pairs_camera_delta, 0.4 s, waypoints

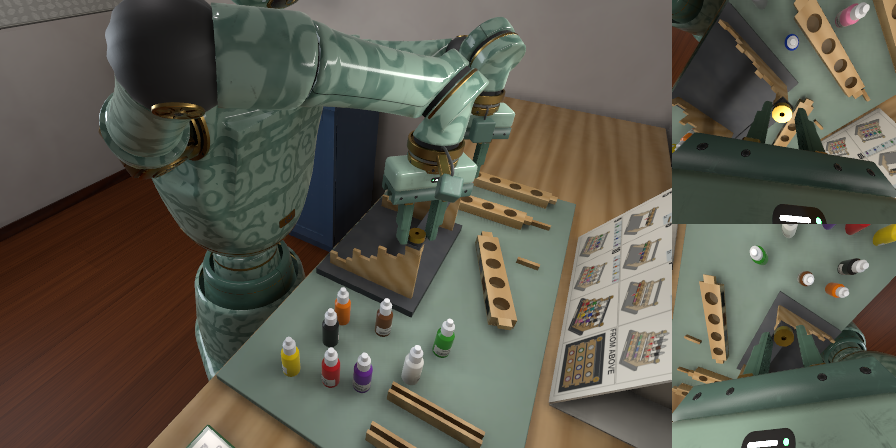R 120 13 567, -3 78 62, -97 12 -20, 35. L 236 -99 710, -1 79 62, 100 -2 4, 33. Base. Camera 1347, 2 -78 -63

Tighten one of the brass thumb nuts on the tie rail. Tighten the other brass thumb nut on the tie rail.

R: position x=+1 y=+0 z=-1 rotation rx=+1.0 ry=-44.2 rz=-35.4 grip=+5 | L: position x=-1 y=-1 z=-1 rotation rx=+0.5 ry=-43.7 rz=-35.0 grip=-1 | base forward=+0 left=+0 turn_left=+0.0
